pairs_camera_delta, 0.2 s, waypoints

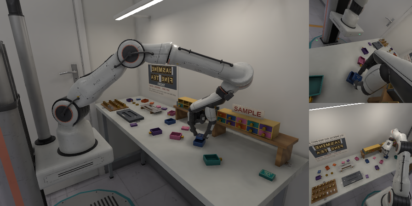R 205 134 780, 3 96 28, -85 -12 51, 14, tips 22 41 177, 22 88 178, 9 64 90, -14 60 81, -31 59 73. Base. Camera 405, -4 -96 -28

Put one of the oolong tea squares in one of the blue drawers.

position x=-2 y=+2 z=-1 rotation rx=-0.5 ry=-0.5 rz=-1.9 grip=-14 thumb thumb_x=+0 thumb_y=+6 thumb_z=-1 index index_x=+1 index_y=-5 index_z=-1 middle middle_x=+0 middle_y=+0 middle_z=+0 ring ring_x=+0 ring_y=+0 ring_z=+0 little little_x=+1 little_y=+0 little_z=+0 | base forward=+1 left=+0 turn_left=+0.0
